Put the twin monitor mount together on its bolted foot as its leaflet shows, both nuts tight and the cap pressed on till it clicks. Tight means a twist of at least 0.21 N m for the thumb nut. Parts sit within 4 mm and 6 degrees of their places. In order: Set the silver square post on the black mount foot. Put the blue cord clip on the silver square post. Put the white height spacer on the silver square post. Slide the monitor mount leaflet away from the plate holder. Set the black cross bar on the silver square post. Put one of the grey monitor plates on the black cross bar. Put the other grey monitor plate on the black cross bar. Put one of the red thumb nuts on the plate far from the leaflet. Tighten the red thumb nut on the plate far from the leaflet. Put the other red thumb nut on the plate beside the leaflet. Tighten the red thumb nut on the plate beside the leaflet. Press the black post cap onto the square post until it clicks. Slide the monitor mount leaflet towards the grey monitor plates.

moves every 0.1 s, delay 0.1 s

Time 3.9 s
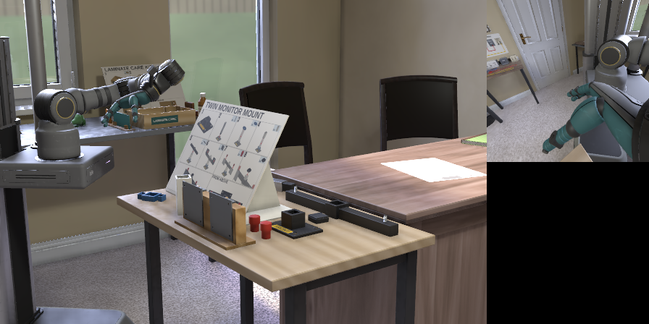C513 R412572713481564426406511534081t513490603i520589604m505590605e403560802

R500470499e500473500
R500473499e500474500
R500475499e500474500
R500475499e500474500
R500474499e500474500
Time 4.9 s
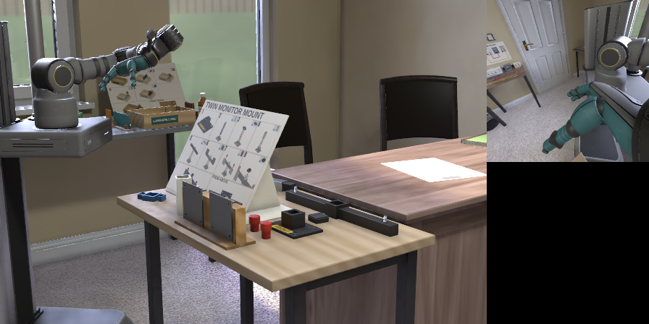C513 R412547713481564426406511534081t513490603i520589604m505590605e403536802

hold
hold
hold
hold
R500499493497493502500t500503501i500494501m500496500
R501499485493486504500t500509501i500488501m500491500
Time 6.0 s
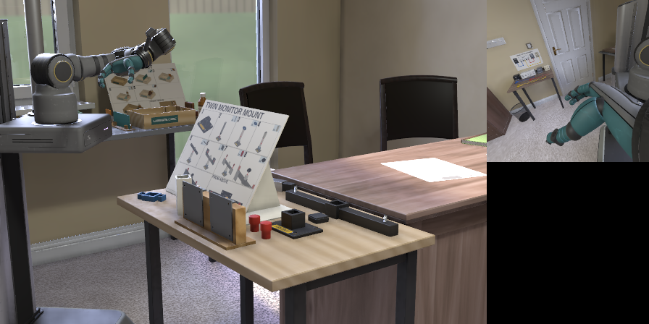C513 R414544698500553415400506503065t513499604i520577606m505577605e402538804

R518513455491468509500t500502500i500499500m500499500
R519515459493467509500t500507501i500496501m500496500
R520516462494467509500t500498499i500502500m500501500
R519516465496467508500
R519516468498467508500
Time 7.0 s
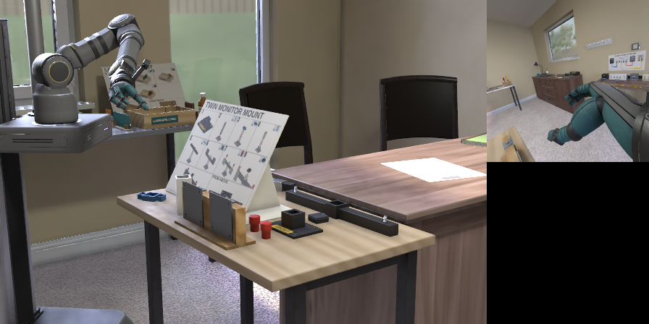C513 R431557665564552443446478419060t513503604i520576605m505576605e405508784

R510507491507468508500e469453434
R507504496508470508500
R504502499509472508500
R501500503509474508500
R499499505510476508500
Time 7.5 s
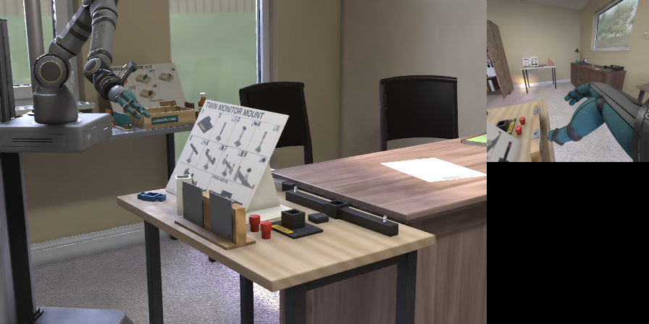C513 R436561663574566484493483402060t513503604i520576605m505576605e393487756

R497498508511478508500e478491479
R495497512512479509500e485494486
R489497522513479510500
R484495532515480510500
R478492540517480511500
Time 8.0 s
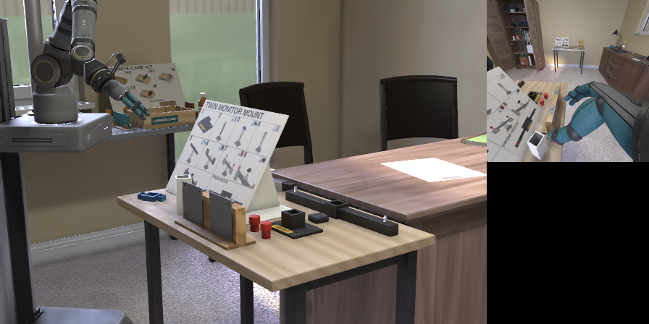C513 R434561669564574521529502404060t513503604i520576605m505576605e383482747

R476489543520480512500
R478488536521481513500
R484489525521484512500
R491493513518488511500
R496496506514492508500
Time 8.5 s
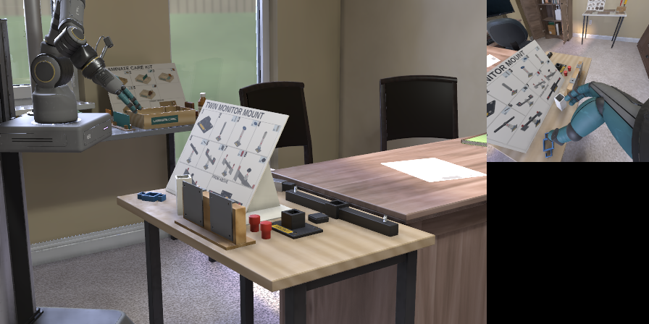C513 R424556687539571558552535422060t513503604i520576605m505576605e377479748

hold
hold
hold
hold
hold
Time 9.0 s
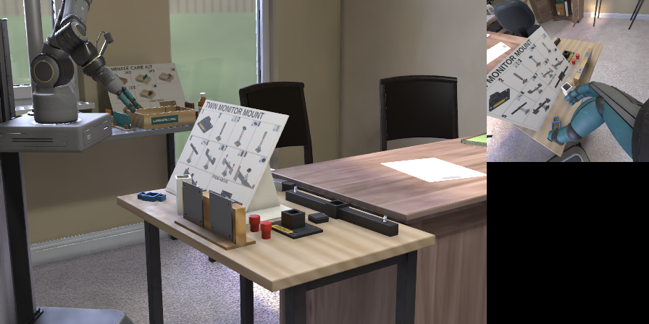C513 R423555689530566569554548431060t513503604i520576605m505576605e381482745

hold
hold
R501499499
hold
hold
R501500500
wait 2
R504504510501493498500t500507500i500496500m500495500
R508508521502486495500
R513514536502481494500i500496500m500495500
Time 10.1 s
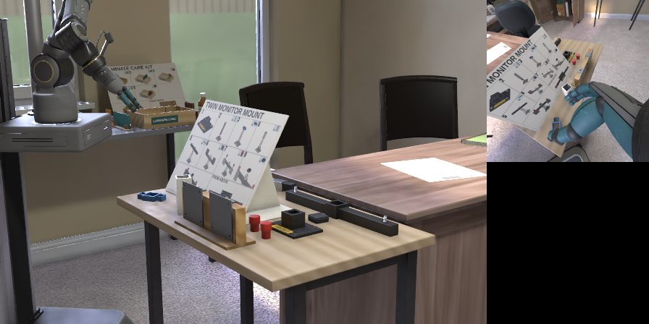C513 R423555690529566570556547432059t513504604i520575606m505575605e381482745

R517518547502481493500t500504500i500496500m500495500
R519520554502482493500t500503500i500499500m500498500
R519520556502483493500t501513499i500494500m500494499
R518520556502484493500t500501500i500499500m500499500
R517520556502485494500t500498500i500498500
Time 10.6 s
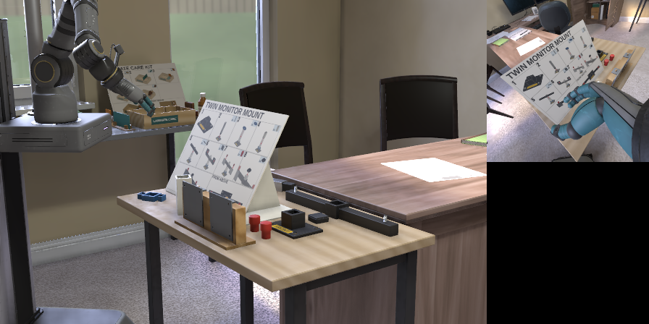C513 R430563711514561578578542453044t513513604i520570606m505568605e382481747

R517520556502486494500
R517520557502487494500
R516520557502488494500
R515520557502489494500
R514520557502490494500
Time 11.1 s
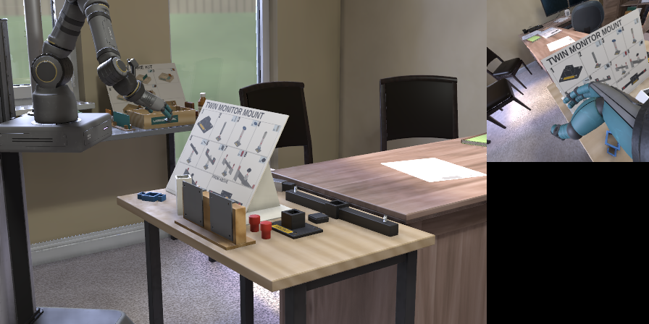C513 R437573738502558581590535473044t513511604i520568606m505568605e384482752

R514520557502490494500
R513519558502491494500
R513519558502492494500e516510517
R511518558502494494500
R511518559502495494500
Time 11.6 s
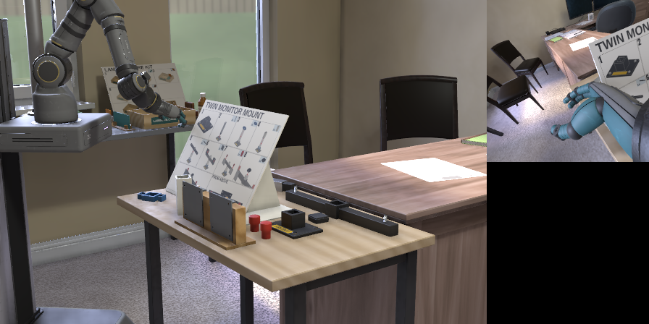C513 R444582765494556583596526489044t513511604i520568606m505568605e391485757

R509518559502497494500
R508518559502498494500
R506517559501501495500
R505516559501504495500e508512528
R503516559501508495500e505511533
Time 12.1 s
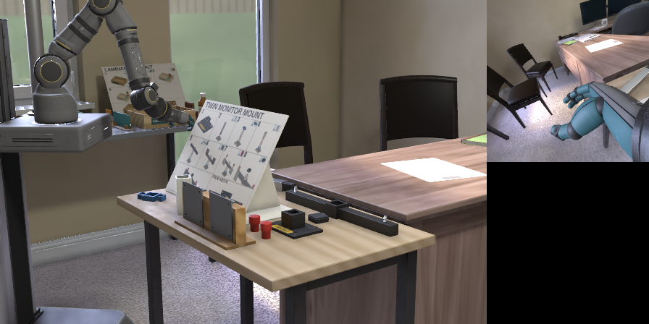C513 R448590793495554584598518495044t513511604i520568606m505568605e397491766

R501515558500511496500e501511536
R498513554499515497500
R496510549498518498500
R495508541497520498500
R494506535497521499500
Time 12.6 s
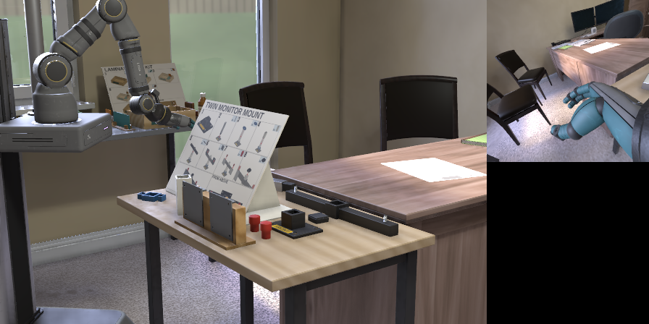C513 R448597819512555583597513477045t513511604i520568606m505568605e397495782

R493505530497521500500
R493504526496522500500
R493502523496523500500
R493501521495523501500
R493501518495524501500
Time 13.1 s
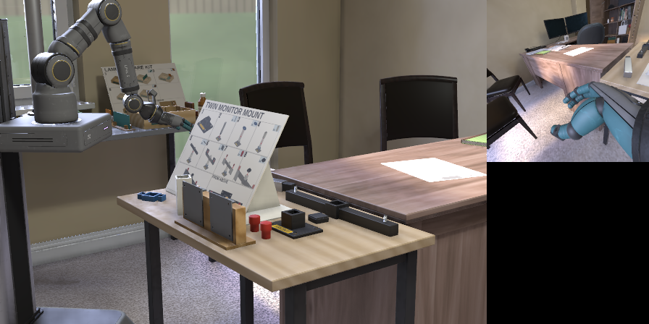C513 R446600833539559571584510446045t513511604i520568606m505568605e388497796

R494500517495524502500
R494500514495526502500
R493500513494528503500
R494500510493528503500
R495500508493527504500
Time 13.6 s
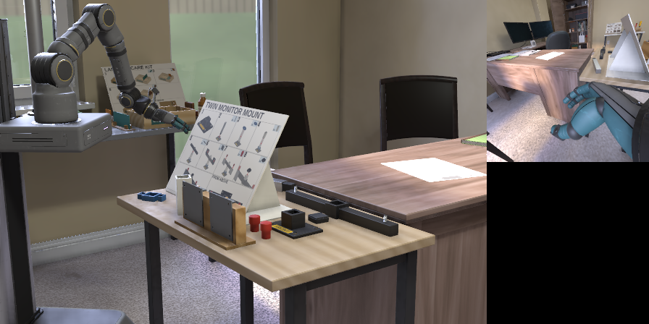C513 R443601840560565546556506418045t513511604i520568606m505568605e382502805

R496500505495522503500
R497500502496516503500
R499500500498509502500
R500500499499504501500
hold
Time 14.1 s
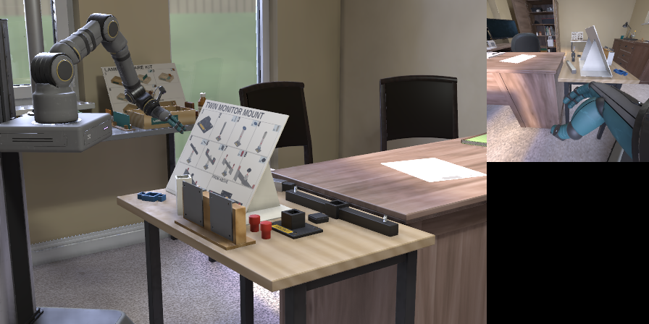C513 R442601842567571520528501404045t513511604i520568606m505568605e384510809

R501499499
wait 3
R501499499
hold
hold
R501499499 B500501498
B501502490
B502505480
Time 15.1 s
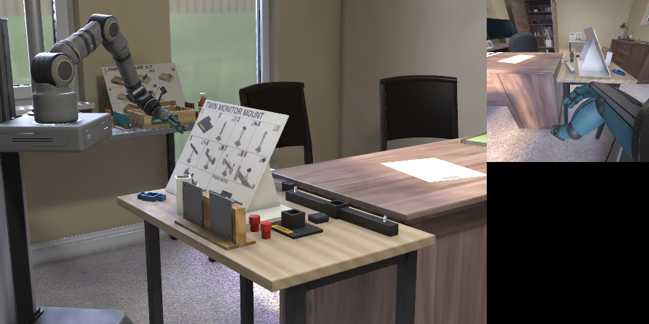C513 R442601842568571519527500404045t513511604i520568606m505568605e384510810

B503508469
B504510459
B506512450
B507515442
B507517435
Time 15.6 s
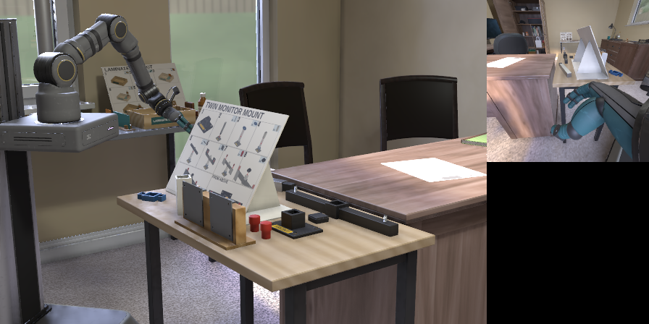C513 R454601832570571510514500401045t513511604i520568606m505568605e393510807

B507518430
B508518425
B509519422
B510520420
B509520420
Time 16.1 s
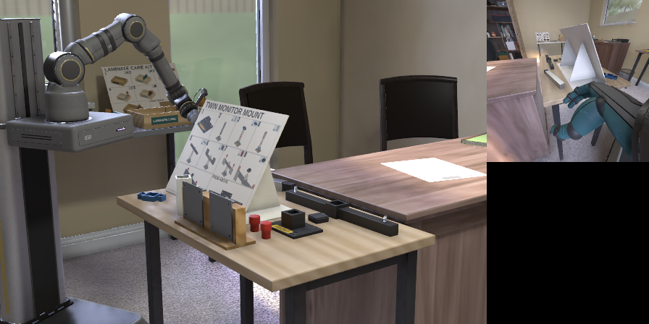C513 R475601808570571491488500401045t513511604i520568606m505568605e409510800

B509519422
B508518426
B508517430
B507516436
B506514443
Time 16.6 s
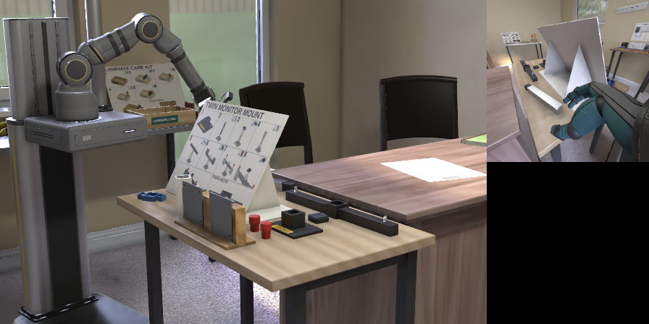C513 R489601776564571472460500408045t513511604i520568606m505568605e424510788

B505512452
B504510461
B503508470
B502505481
B501502492
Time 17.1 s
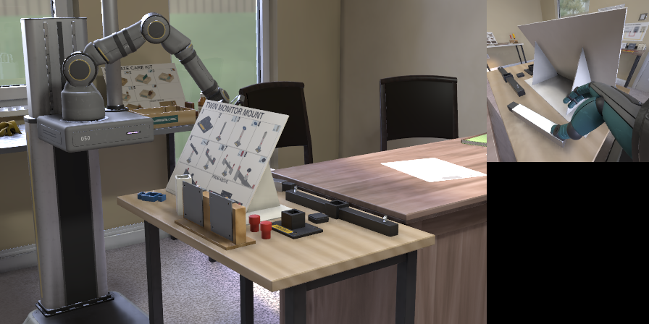C513 R493601756559571462445500417045t513511604i520568606m505568605e431510779

hold
hold
hold
hold
R504509497500503500500
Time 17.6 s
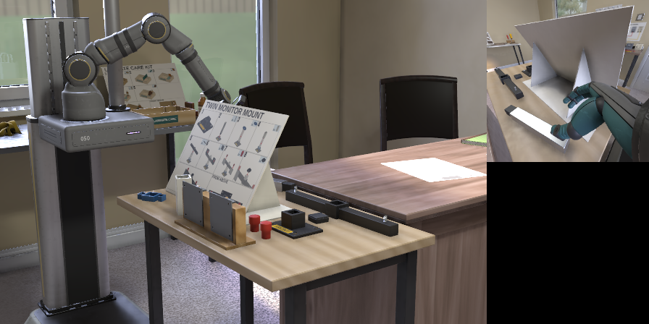C513 R493601754558571461444500417045t513511604i520568606m505568605e431510778

R509519495501505500500
R513527493500507500500
R513527492500507499500
R512523492499506499500
R509517493500505499500
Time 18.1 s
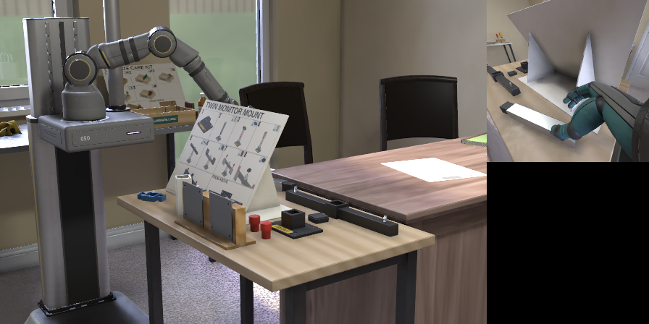C513 R498610752555571455437500423045t513511604i520568606m505568605e436521778

R506510495500503500500
hold
R500500499
hold
hold
R506507494
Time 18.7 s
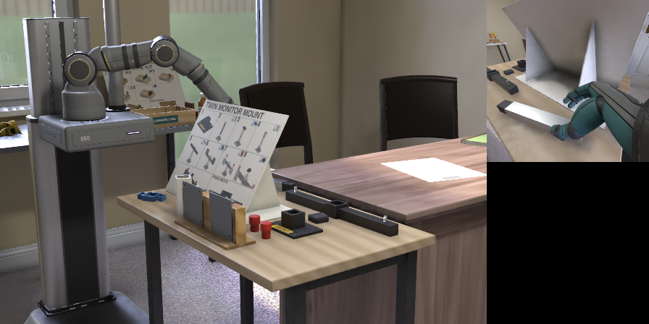C513 R500614750553571453434500425045t513511604i520568606m505568605e437528777

R512516488
R516522484
R516521485
R513518488500499499500
R510514490
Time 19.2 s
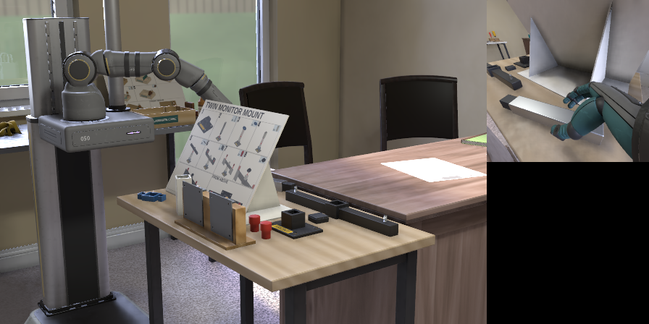C513 R506622745553571453434500425045t513511604i520568606m505568605e439538776

R506508493
hold
hold
hold
Rt500503501i500497500m500497500
Rt500505501i500495500m500495500
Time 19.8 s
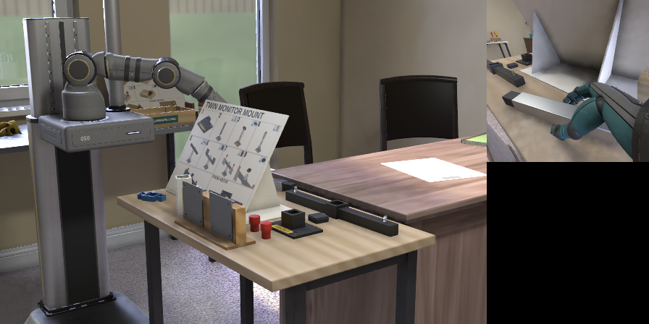C513 R508625743554570454434500425044t513511604i520568606m505568605e439545775

Rt500505500i500495500m500495500
Rt500505500i500495500m500495500
Rt500505500i500494500m500495500
Ri500494500m500495500
Rt500504500i500494500m500499500
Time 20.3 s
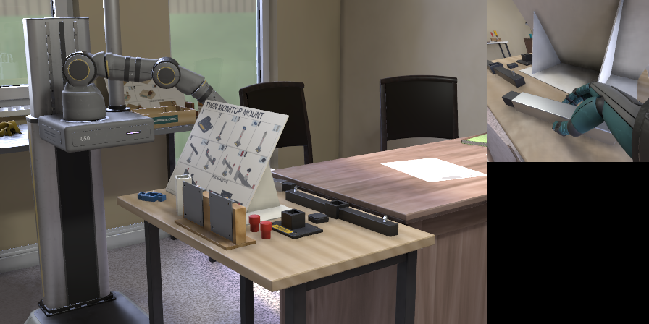C513 R508625743554570454434500425030t513518605i520560606m505561605e439545775

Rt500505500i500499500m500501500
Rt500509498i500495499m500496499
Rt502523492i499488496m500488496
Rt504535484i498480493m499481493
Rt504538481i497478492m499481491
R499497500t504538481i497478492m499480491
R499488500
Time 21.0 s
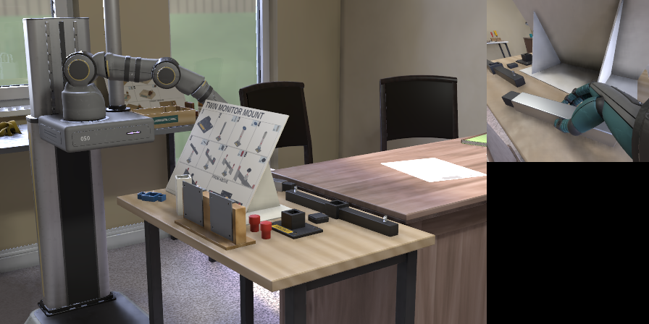C513 R508625743554570454434500425023t513522604i520558605m505558605e439545775

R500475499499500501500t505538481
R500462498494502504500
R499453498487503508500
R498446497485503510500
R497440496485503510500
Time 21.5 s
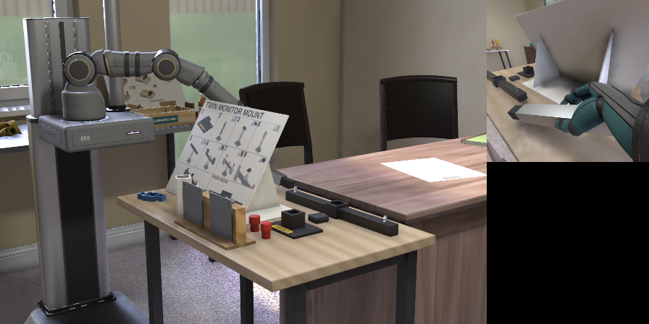C513 R508610743548569446433489427023t511521604i521557605m506558605e439538775

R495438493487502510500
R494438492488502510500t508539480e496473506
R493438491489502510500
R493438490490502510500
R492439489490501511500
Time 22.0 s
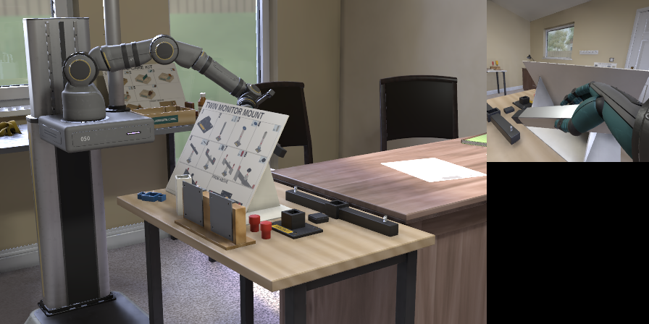C513 R506582739535564432435464433023t512521605i521557605m506558605e437527778

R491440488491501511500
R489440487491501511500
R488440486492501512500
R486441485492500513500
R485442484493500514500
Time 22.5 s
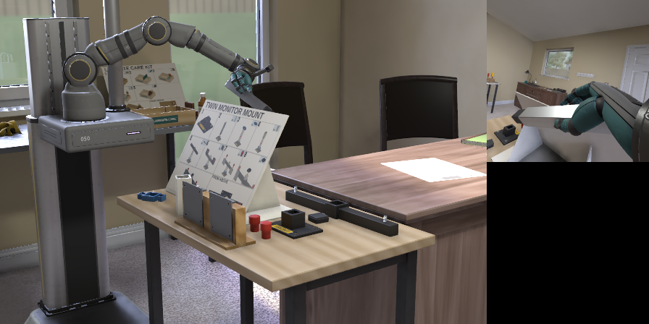C513 R501554733523559423443444440023t513521605i521557605m506557605e432512777

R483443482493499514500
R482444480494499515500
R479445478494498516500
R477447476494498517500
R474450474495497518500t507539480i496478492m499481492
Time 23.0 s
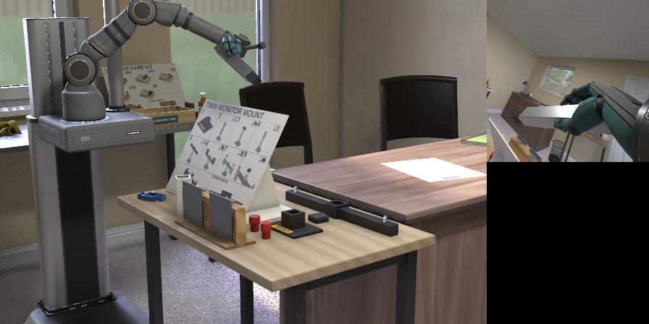C513 R492528725511555417461426445023t513521605i521557605m506557605e423497774

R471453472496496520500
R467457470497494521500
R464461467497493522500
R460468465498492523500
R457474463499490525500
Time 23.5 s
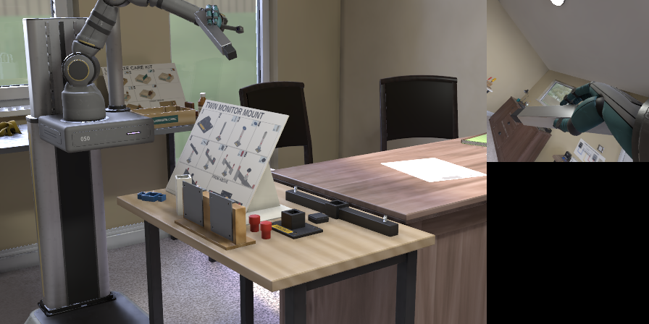C513 R478508711501552415492415448023t514521605i522557606m506557605e405482770

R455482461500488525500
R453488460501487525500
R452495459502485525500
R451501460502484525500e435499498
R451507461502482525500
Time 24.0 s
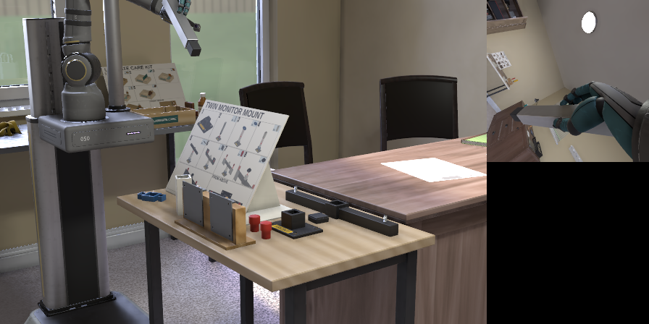C513 R457502693497552415537421451023t515521605i522557606m506557605e376474767

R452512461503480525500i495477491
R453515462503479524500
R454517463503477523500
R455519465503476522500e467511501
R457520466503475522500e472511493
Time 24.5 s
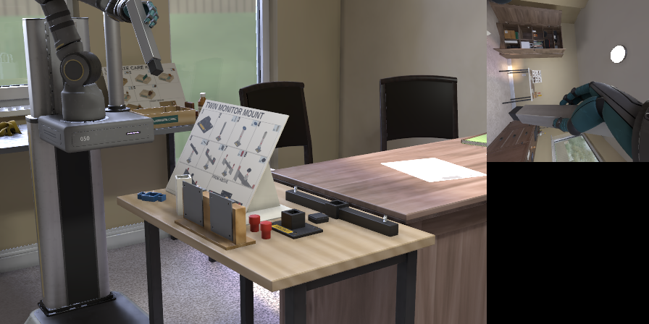C513 R435508676505555417578445468023t515521605i523557605m507557605e352478768

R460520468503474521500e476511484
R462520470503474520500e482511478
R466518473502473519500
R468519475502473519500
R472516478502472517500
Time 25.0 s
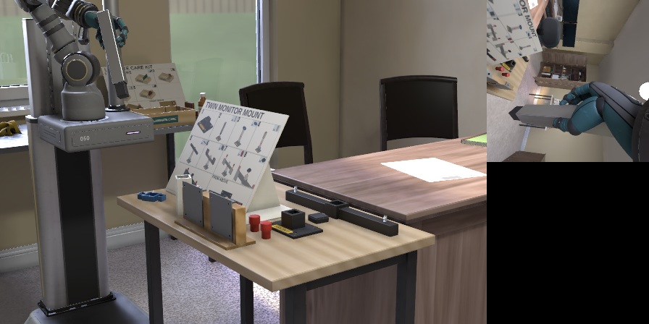C513 R418518662520562424597475505023t515521605i523557605m507557605e341483761

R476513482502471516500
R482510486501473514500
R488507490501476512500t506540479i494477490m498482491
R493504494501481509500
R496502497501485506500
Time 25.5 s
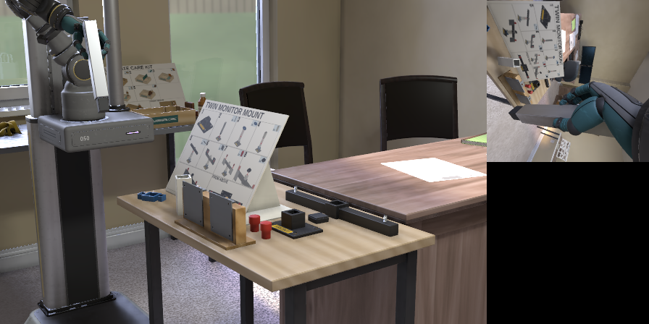C513 R409523656535569437589496545023t515521605i524556605m507557605e341488745

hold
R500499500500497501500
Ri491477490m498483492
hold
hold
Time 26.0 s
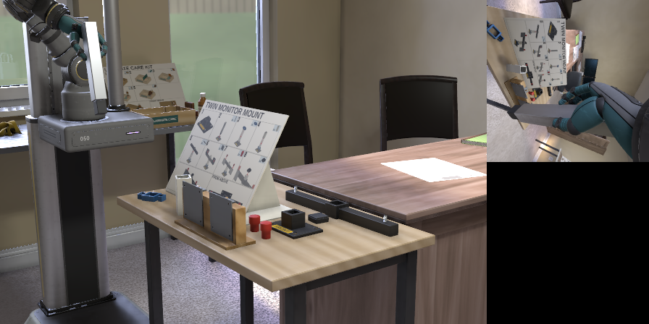C513 R409524655538571441584500554023t516520605i526556605m507557605e342490740

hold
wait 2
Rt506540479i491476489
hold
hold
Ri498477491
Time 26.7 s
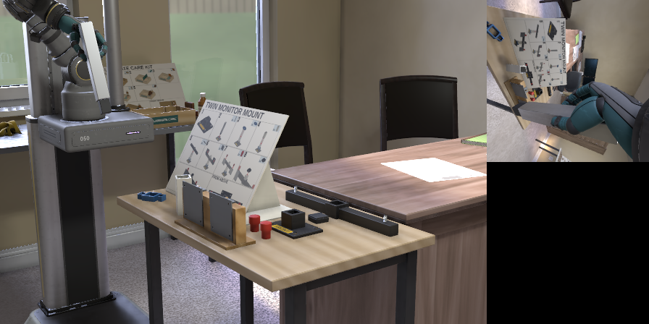C513 R409523655538571441584499554022t521521604i517557605m507555604e342490740

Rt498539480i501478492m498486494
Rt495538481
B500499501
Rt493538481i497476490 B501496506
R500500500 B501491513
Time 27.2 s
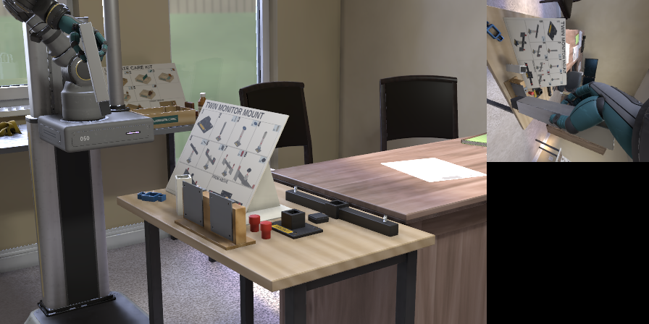C513 R409523655539571441584499554022t523522604i521558606m505554605e342490740

Rt494538481m500486493 B502486520
R499499500500499500500 B503482526
Rt493538480i501477491m501485492 B504478533
B505473540
Rt493538481 B506469546
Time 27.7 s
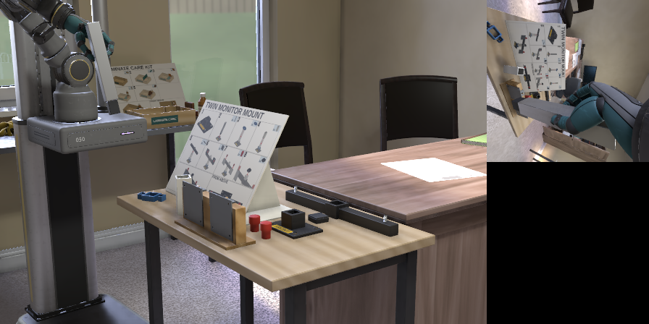C513 R414523654544571445578500563022t520522604i518558606m506556605e339490732

B507465551
B508461556
B508458562
Rt509537482i497480492 B509455567
B510452570
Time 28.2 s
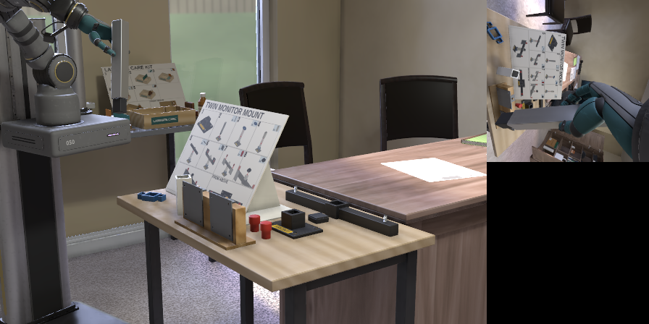C513 R425523652555571456563500578022t503523603i520555605m509559605e336490713

Rt514537482m496479491 B511450574
B511448577
Rt514538482 B512446580
B512444582
Rt513538481m495479491 B512443584
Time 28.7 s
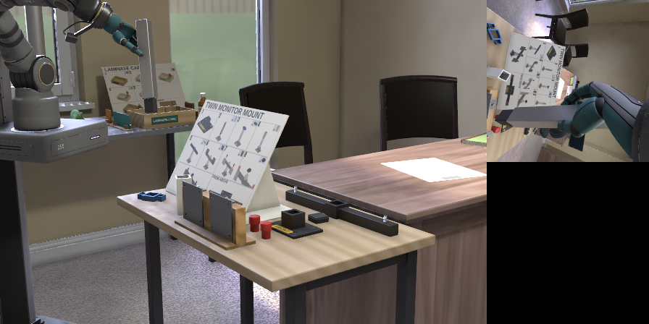C513 R441523652565571473538500592023t507522604i520555605m509559605e338490687

R501500499 B513443584
B513443585
B513443585
B513443584
Rm499483492 B512444582
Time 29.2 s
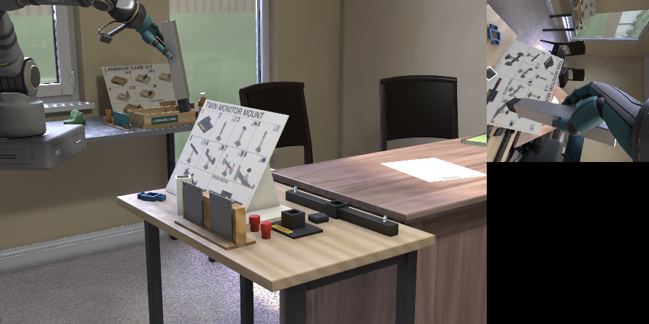C513 R457523658570571495507500600023t517520605i519557605m505556605e349490658

B512445580
B512447578
B511449576
Rt501540480 B510452572
B510454568
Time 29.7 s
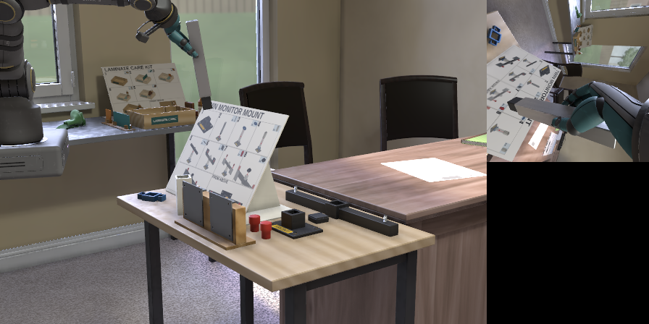C513 R471524668569571516478500597023t517520605i519557605m504555605e367490636

B509457563
B508460558
Rt500540480 B507464553
B506468548
B505472542
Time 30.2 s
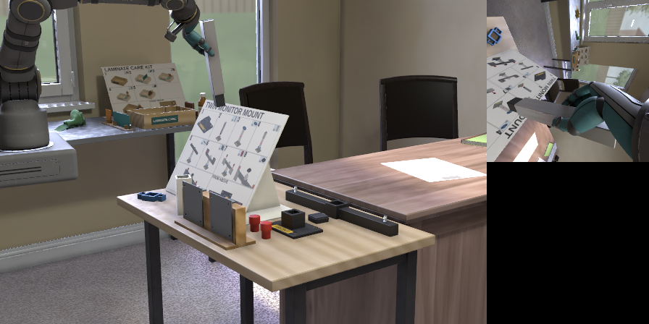C513 R478524678563571531457499590023t516520605i519557605m504555605e385490623

B504476535
Rt500539480 B503480529
B503485522
B502490515
B501494508
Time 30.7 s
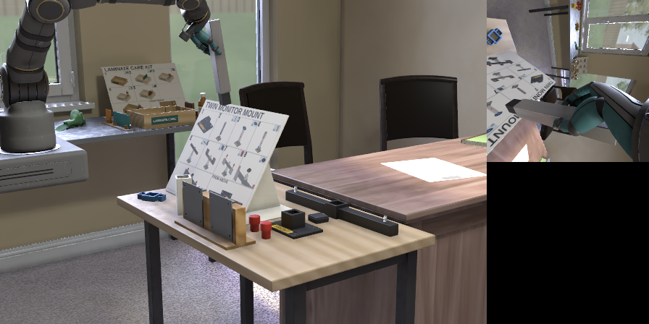C513 R481524683559571538447499585023t514520604i519557605m504556605e395490618

B500495503
B501489500
B503478499
B506466500
B507455500
